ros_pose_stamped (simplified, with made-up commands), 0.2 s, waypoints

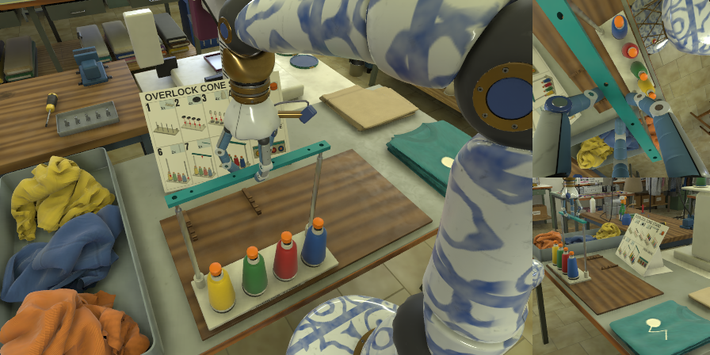R 426 76 328, -2 0 -100, -52 86 1, 42, tips 0 -36 147, 14 8 149, -32 16 147. Base. Camera 28 261 732, 63 -33 -70, -47 -88 -1
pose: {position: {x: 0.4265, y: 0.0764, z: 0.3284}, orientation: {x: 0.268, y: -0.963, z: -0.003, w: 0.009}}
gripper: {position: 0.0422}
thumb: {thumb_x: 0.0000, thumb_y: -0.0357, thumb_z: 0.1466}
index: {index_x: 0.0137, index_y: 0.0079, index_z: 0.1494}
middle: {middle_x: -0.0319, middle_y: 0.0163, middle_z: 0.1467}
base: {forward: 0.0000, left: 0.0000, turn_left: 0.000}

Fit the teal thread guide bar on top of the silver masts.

pose: {position: {x: 0.4256, y: 0.0769, z: 0.3242}, orientation: {x: 0.268, y: -0.963, z: -0.003, w: 0.008}}
gripper: {position: 0.0273}
thumb: {thumb_x: 0.0000, thumb_y: -0.0348, thumb_z: 0.1464}
index: {index_x: 0.0072, index_y: 0.0038, index_z: 0.1468}
middle: {middle_x: -0.0295, middle_y: 0.0178, middle_z: 0.1466}
base: {forward: 0.0000, left: -0.0001, turn_left: 0.000}
